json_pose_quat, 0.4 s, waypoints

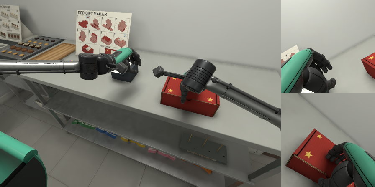R 533 22 963, 15 0 -99, 99 0 15, 52, tips 15 13 125, 21 80 125, 5 80 125, -13 81 121, -28 83 109. L 557 238 1028, 52 -24 -82, -84 4 -54, 23, tips 15 -28 124, 21 -66 126, 4 -66 125, -12 -66 122, -28 -69 110. Base. Head 22 38. Camera 124 32 1325, 66 29 -69, 37 -93 -4
{"right": {"position": [0.533, 0.022, 0.963], "rotation": [0.050, 0.706, 0.705, 0.054], "gripper": 0.052, "thumb": [0.015, 0.013, 0.125], "index": [0.021, 0.080, 0.125], "middle": [0.005, 0.080, 0.125], "ring": [-0.013, 0.081, 0.121], "little": [-0.028, 0.083, 0.109]}, "left": {"position": [0.557, 0.238, 1.028], "rotation": [0.120, -0.637, 0.710, -0.276], "gripper": 0.023, "thumb": [0.015, -0.028, 0.124], "index": [0.021, -0.066, 0.126], "middle": [0.004, -0.066, 0.125], "ring": [-0.012, -0.066, 0.122], "little": [-0.028, -0.069, 0.110]}, "base": [0.000, 0.000, 0.000], "head": [0.383, 0.665]}

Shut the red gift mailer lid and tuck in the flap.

{"right": {"position": [0.532, 0.022, 0.962], "rotation": [0.049, 0.706, 0.705, 0.052], "index": [0.021, 0.081, 0.125], "middle": [0.004, 0.078, 0.126]}, "left": {"position": [0.512, 0.328, 1.010], "rotation": [0.226, -0.654, 0.668, -0.274], "index": [0.021, -0.065, 0.126]}, "head": [0.382, 0.665]}
